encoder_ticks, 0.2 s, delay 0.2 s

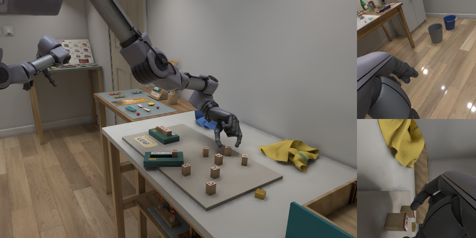R joints 18 23 55 139 98 -123, 337 -564 58, -70 -28 -65, 19 -96 21, 27, tips 15 17 124, 23 75 126, 5 44 74, -11 40 66, -27 38 59. L joints -12 -10 115 -48 -99 111, 319 349 175, 29 9 -95, 44 -90 5, 96, tips 15 12 123, 26 -105 124, 5 -106 125, -16 -106 122, -40 -102 103. Torso joints 660. Base. Camera -553 -830 458, 84 44 -32, 46 -89 0
2256,2313,2672,3634,3162,649,27,15,17,124,23,75,126,5,44,74,-11,40,66,-27,38,59,1914,1939,3356,1501,917,3308,96,15,12,123,26,-105,124,5,-106,125,-16,-106,122,-40,-102,103,660,0,0,2048

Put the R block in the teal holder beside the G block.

2269,2307,2625,3629,3133,673,18,15,23,124,23,65,126,5,44,73,-11,40,66,-27,38,59,1914,1939,3356,1501,917,3308,96,15,12,123,26,-105,124,5,-106,125,-16,-106,122,-40,-102,103,660,0,0,2048
